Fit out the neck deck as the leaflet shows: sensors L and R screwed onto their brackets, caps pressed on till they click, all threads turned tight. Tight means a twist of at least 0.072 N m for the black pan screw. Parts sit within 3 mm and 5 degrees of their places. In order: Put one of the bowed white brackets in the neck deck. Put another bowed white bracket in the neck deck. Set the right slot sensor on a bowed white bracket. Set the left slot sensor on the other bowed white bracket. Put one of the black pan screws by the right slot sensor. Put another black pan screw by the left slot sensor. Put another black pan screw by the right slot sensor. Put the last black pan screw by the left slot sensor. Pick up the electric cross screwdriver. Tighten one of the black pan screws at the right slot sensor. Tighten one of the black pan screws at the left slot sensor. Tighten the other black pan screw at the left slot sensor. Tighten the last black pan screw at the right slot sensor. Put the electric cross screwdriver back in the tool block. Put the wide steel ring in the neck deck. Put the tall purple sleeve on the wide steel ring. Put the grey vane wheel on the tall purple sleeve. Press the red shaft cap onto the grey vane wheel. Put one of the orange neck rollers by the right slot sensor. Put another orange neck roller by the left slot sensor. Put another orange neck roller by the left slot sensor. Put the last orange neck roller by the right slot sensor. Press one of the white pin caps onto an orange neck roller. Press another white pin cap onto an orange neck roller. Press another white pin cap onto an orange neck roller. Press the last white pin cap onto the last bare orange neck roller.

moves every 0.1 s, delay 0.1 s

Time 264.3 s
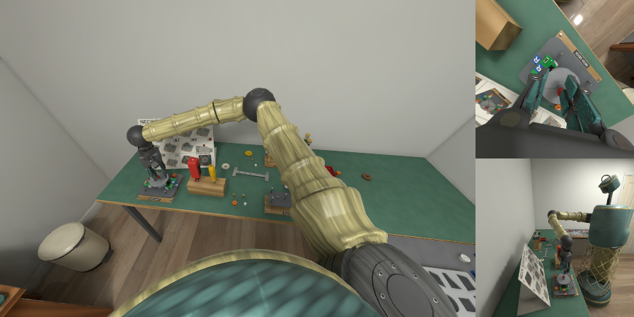C544 R401647379499600501409500460033e516560386 E476544

R544504468499484499500e535495505
R546504471499484499500e537495504
R548503474499484499500e541499504
R549503478499484499500e542499503
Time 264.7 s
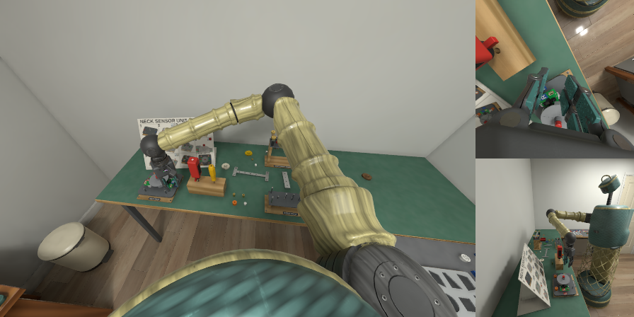C544 R420648366500600501421500439033e532558388 E476544

R550504481499484499500e542498501
R551504484499484500500e545498499
R552503486499484500500e549501498
R554503490499484499500e551502496
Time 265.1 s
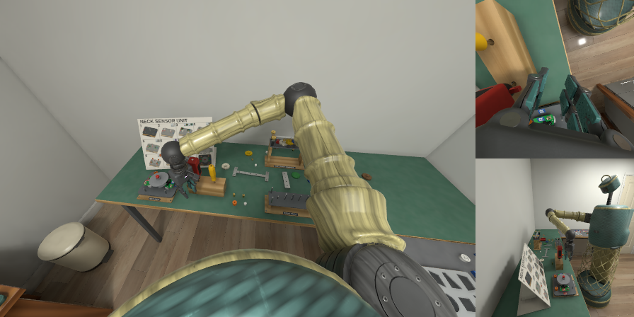C544 R441649359499600501437500422033e550557389 E476544

R554504493499484499500e551501493
R553504496499484499500e554500491
R553503499500485499500e554501488
R550503502500485499500e551502486
